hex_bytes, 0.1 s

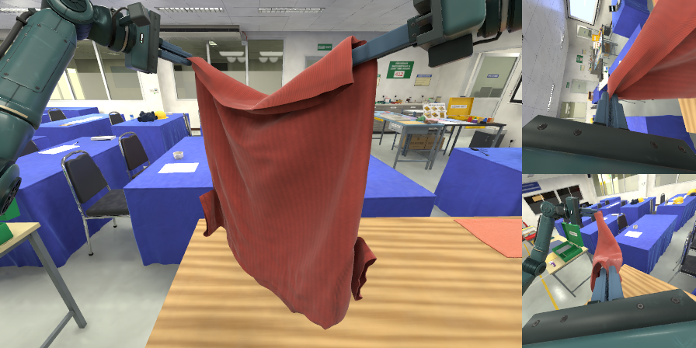R 138 -30 339, -71 33 63, 66 -1 75, 3. L -181 -46 571, 64 26 72, -18 97 -19, 4. Base. Head 0 24. Camera 1455, 0 41 91, 100 0 0

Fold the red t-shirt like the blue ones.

81778286D8188007F4FFF7838397798117A97F7FFF800800800800800
